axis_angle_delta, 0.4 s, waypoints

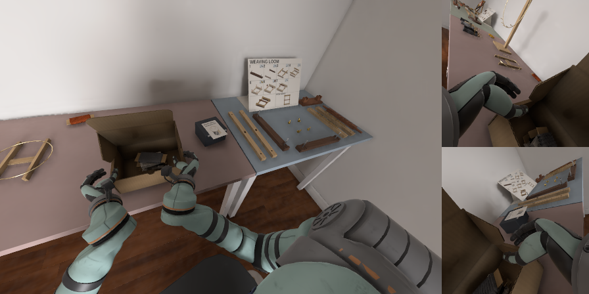R 501 -146 113, 96 12 -26, 9 -98 -15, 25, tips 13 20 105, 18 58 105, 4 58 105. L 546 67 113, 84 -48 -26, -46 -88 15, 27, tips 13 -20 105, 18 -59 105, 4 -59 106. Base. Camera 177 -48 531, 52 -44 -73, -54 -83 11

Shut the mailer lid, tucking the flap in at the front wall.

right position: -4.4 -3.1 1.0; rotation: -0.57 -0.49 -0.67 0.2; gripper: 4.3; thumb: 0.0 -1.1 0.0; index: -0.1 1.1 0.1; middle: -0.1 1.1 0.0
left position: -3.5 4.7 1.5; rotation: -0.12 -0.83 0.54 0.4; gripper: 3.0; thumb: 0.0 0.2 0.0; index: 0.0 -0.2 0.0; middle: 0.0 -0.2 0.0
base: 0.0 0.1 0.0
